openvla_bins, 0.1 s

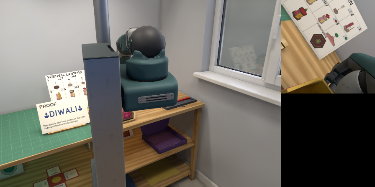R -159 18 1552, 20 82 53, -53 -36 77, 18, tips 15 31 124, 21 64 125, 4 64 125. Base. Camera 729, -1 -93 -37

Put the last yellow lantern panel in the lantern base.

128 124 126 128 128 128 49 128 128 128 128 128 128 128 128 128 128 128 128
